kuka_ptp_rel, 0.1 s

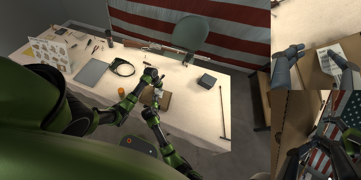R joints -48 -6 100 -37 -78 30, 511 24 865, 96 11 -26, 19 45 87, 0, tips 0 -5 143, 12 1 145, -12 2 145. L joints -13 15 89 33 -91 76, 607 59 856, 39 3 -92, -36 -91 -18, 60, tips 0 40 145, 12 -38 146, -12 -37 146. Torso joints 638. Base. Head 24 60. Camera 94 27 1627, 45 20 -87, 41 -91 0

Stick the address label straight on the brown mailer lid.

R: PTP_REL {A1 -0.10, A2 -0.03, A3 -0.17, A4 -0.05, A5 0.09, A6 0.20}
R: SET_thumb({thumb_x 0.0, thumb_y -0.1, thumb_z 1.0})
R: SET_middle({middle_x 0.0, middle_y -0.2, middle_z -1.1})
L: PTP_REL {A1 -0.07, A2 0.17, A3 -0.97, A4 0.00, A5 0.55, A6 -0.40}
L: GRIP(60.4)
